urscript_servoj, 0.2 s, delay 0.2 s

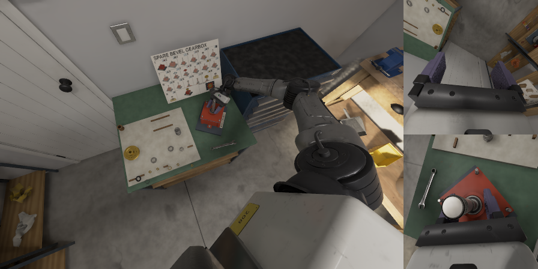R joints 34 61 -57 75 -59 67 -101, 465 -397 946, 0 73 -68, 100 0 0, 50. L joints -23 135 28 92 130 -87 21, 487 395 1433, 0 0 -100, 0 100 0, 94. Torso joints 584. Base. Head -45 68. Camera 200 -40 1628, 26 -26 -93, -71 -71 0
servoj([0.5934, 1.0613, -0.9876, 1.3103, -1.0243, 1.1704, -1.7560]) # right
rq_move(119) # right
servoj([-0.4038, 2.3546, 0.4943, 1.6016, 2.2766, -1.5135, 0.3656]) # left
rq_move(0) # left
set_torso([0.584])
set_base([0.000, 0.000, 0.0000])
set_head([-0.7842, 1.1874])

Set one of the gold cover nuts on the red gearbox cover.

servoj([0.6181, 1.1182, -0.9728, 1.4005, -1.0191, 1.1829, -1.6854]) # right
set_base([0.000, 0.000, 0.0004])
